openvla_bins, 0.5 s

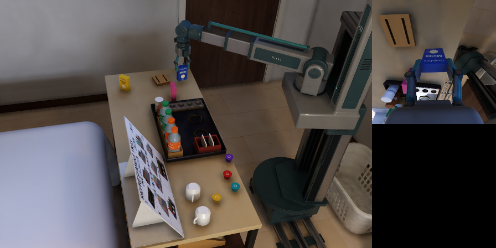R -20 -310 2065, -4 75 66, 91 -25 34, 54. Base. Camera 1225, 4 -75 -66

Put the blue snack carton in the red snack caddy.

154 174 56 125 184 176 136 128 128 128
